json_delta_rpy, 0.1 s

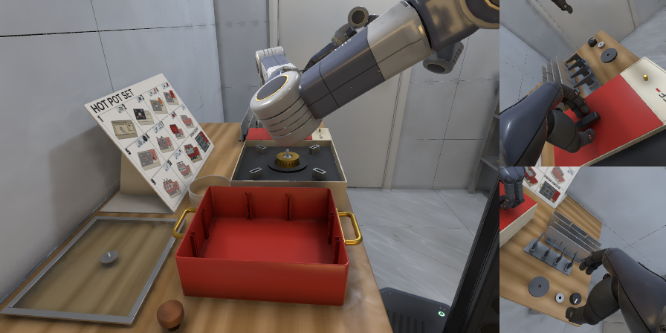R 440 -374 189, 0 0 -100, 96 27 0, 68, tips 15 5 124, 24 88 126, 6 88 125, -10 40 65, -21 39 59. L 490 -90 104, 1 -1 -100, -34 94 -1, 27, tips 15 -24 124, 24 -66 125, 7 -66 125, -10 -41 62, -22 -39 56. Base. Camera 161 735 399, 42 -80 -43, -89 -45 -5

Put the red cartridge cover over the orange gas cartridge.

{"right": {"position": {"x": 1.3, "y": 3.7, "z": -9.0}, "rotation": {"roll": 0.0, "pitch": 0.0, "yaw": 2.7}, "grip": 0.62, "thumb": {"thumb_x": 0.0, "thumb_y": -4.5, "thumb_z": 0.0}, "index": {"index_x": 0.0, "index_y": 1.9, "index_z": 0.0}, "middle": {"middle_x": 0.0, "middle_y": 1.7, "middle_z": 0.0}, "ring": {"ring_x": -1.0, "ring_y": -1.0, "ring_z": 1.0}, "little": {"little_x": 0.5, "little_y": -0.1, "little_z": 1.9}}, "left": {"position": {"x": -1.5, "y": 8.0, "z": 11.1}, "rotation": {"roll": 0.1, "pitch": 0.0, "yaw": 1.0}, "grip": 0.26, "thumb": {"thumb_x": -1.0, "thumb_y": -1.3, "thumb_z": 0.1}}}
